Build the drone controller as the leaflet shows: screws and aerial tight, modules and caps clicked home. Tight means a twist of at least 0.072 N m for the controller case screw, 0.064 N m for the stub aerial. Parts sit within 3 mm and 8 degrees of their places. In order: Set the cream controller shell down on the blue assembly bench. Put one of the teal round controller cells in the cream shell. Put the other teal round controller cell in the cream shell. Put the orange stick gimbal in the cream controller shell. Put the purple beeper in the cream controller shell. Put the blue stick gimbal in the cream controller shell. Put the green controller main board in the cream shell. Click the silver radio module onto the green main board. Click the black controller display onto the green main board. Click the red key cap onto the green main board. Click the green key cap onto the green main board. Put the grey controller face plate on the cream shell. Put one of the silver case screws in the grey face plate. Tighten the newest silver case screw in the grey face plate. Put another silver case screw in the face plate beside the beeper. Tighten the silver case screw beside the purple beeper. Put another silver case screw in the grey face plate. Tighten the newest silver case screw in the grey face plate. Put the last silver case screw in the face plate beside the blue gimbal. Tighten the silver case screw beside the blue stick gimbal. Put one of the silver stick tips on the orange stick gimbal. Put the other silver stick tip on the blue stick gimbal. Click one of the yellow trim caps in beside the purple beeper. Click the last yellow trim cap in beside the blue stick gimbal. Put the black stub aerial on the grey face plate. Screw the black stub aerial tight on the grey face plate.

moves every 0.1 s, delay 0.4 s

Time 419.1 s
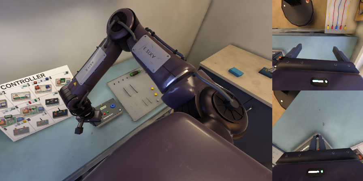C551 R439653308500600500400500504008e491536334 L398608231500600500415500447110e394526158 E454552

R501499500500557500500
R502499499500557501500e506515504
R502499499500558501500 Le499499502
R502499499500557500500
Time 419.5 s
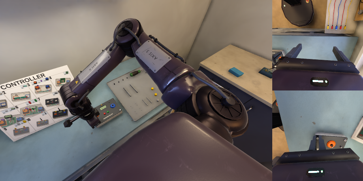C551 R439653308500600500437500578008e494543338 L398608230500600500415500447110e394526158 E454552

R501500500500557500500
R501500500500558500500
R501499500500558501500
R501499500500558501500
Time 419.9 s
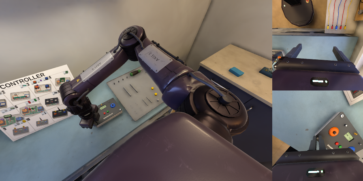C551 R439653308500600500520500598008e497549340 L398607231500600500415500447110e394526158 E454552

R501499500500557500500e501504500
R501499500500557500500e498499499
R501499500500558500500e499496500
R502499500500558500500
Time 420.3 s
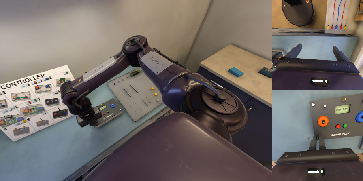C551 R439653308500600500589500546008e499556341 L398608230500600500415500447110e394526158 E454552

R502499500500557500500e500500500
R502499500500557501500e498498499
R501500500500558500500e498499499
R501500500500558500500e498500499
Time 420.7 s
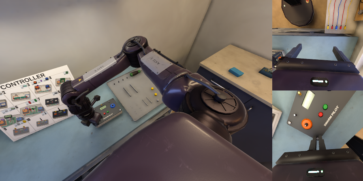C551 R439653308500600500592500460008e499557341 L398607230500600500415500447110e394525158 E454552

R501500500500557500500e498500499
R501500500500558500500e500500500
R501500500500554500500
R501500500500533500500
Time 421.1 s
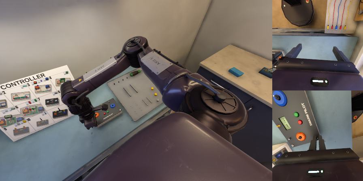C551 R439653308500600500527500404008e499557341 L398607230500600500415500447110e394526158 E454552

R502499500500511501500
hold
R501500500500500500500
hold
